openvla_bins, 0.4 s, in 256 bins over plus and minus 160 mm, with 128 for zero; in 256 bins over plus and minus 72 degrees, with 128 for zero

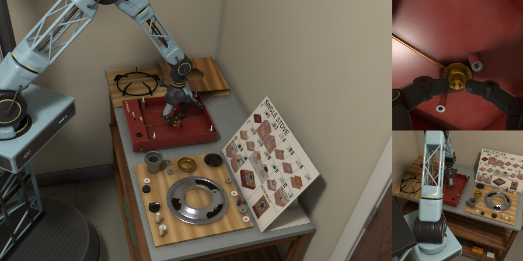R -85 -52 1890, -8 75 65, 66 -45 60, 22, tips 0 -24 157, 30 122 159, 0 22 160, -30 123 158. Base. Camera 1247, 8 -75 -65

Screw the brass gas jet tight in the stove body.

128 128 128 130 107 109 20 128 132 128 128 128 128 128 124 128 128 129 127 128 128 128
